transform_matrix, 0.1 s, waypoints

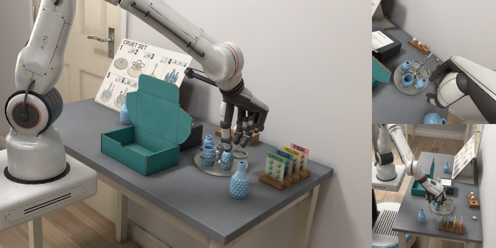R 497 -332 917, 1 0 -100, 100 4 1, 40, tips 21 36 177, 34 98 179, 9 97 178, -14 57 88, -31 56 79. Base. Camera -476 -986 1388, 71 62 -35, 68 -73 8
matrix: -0.042 0.999 0.006 0.497 0.999 0.042 -0.001 -0.332 -0.001 0.006 -1.000 0.917; gripper: 0.040; thumb: 0.021 0.036 0.177; index: 0.034 0.098 0.179; middle: 0.009 0.097 0.178; ring: -0.014 0.057 0.088; little: -0.031 0.056 0.079
base: 0.000 0.000 0.000

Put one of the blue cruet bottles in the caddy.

matrix: -0.041 0.999 0.001 0.450 0.999 0.041 0.002 -0.393 0.002 0.002 -1.000 0.941; thumb: 0.022 0.036 0.177; ring: -0.014 0.057 0.092; little: -0.030 0.055 0.084
